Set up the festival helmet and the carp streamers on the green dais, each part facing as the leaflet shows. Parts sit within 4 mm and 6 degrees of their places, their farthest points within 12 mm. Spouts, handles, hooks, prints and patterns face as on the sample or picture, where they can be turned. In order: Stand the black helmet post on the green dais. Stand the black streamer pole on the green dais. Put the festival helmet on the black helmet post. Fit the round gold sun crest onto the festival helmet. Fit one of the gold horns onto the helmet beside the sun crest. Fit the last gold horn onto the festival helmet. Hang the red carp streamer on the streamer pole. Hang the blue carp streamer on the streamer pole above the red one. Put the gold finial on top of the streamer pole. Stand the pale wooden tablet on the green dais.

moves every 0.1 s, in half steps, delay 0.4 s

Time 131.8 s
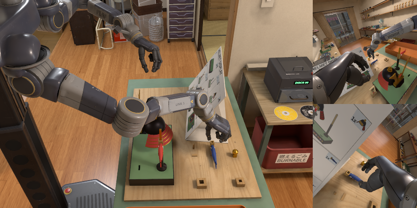C539 R552714456490599500599510501032t515523624i524570625m507570625r490540566l478539560e475635404 L486662506507587451409525532019t515470625i524437625m506437626r490460566l479461560e404615595

Re512458523
Re511460528
Re510466530
Re506466530
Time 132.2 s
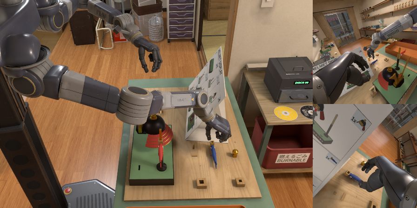C539 R552714456490599500599510501032t515523624i524570625m507570625r490540566l478539560e479625406 L486662506507587451409525532019t515470625i524437625m506437626r490460566l479461560e404615595

Re507472533
hold
hold
hold
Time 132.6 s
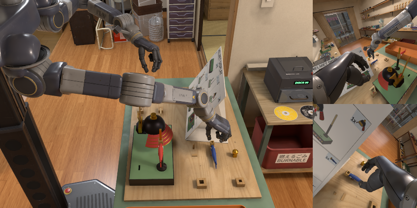C539 R552714456490599500599510501032t515523624i524570625m507570625r490540566l478539560e481617412 L486662506507587451409525532019t515470625i524437625m506437626r490460566l479461560e404615595

hold
R497514499
R498530501499498498500e496542501
R499552503e493570504
R500566500e487584511
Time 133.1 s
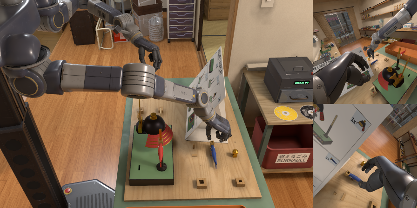C539 R552714456490599500599510501032t515523624i524570625m507570625r490540566l478539560e481614414 L486662506507587451409525532019t515470625i524437625m506437626r490460566l479461560e404615595

R497564499e484578516
R499550496
R497536497
R496526499
